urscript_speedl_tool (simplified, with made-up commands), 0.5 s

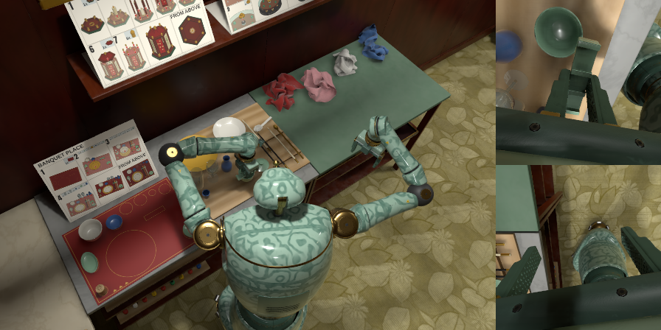R 527 1394 934, 0 100 1, 73 1 -68, 99. L 41 1486 906, 1 100 0, 57 0 -82, 21. Base. Camera 1627, 3 84 54, 100 -3 0

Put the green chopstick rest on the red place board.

right: speedl(in_tool([0.000, 0.000, 0.000, 0.00, 0.00, 0.00]), a=5)
right: rq_move(27)
left: speedl(in_tool([-0.231, -0.068, -0.044, 0.00, 0.00, 0.00]), a=5)
left: rq_move(233)
set_base([0.000, 0.000, 0.000])
